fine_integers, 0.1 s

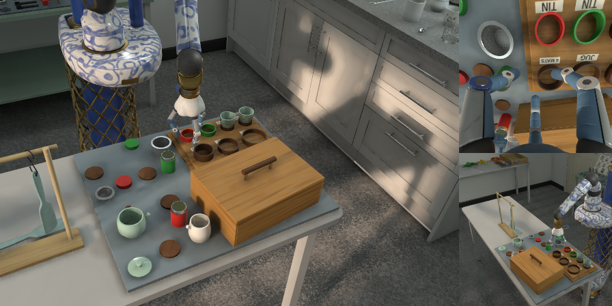R 509 146 113, 0 0 -100, 50 87 0, 60, tips 0 -38 147, 33 19 147, -33 19 147. Base. Camera 1551 -265 979, -68 36 -64, 43 90 6
50923,14566,11344,-8145,-30319,-55,5970,0,-3790,14680,3252,1934,14663,-3287,1868,14696,0,0,0

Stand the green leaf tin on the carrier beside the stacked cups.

52771,9417,10655,-8161,-30345,2,5944,0,-3747,14675,3272,1935,14661,-3282,1854,14703,1,-1,0
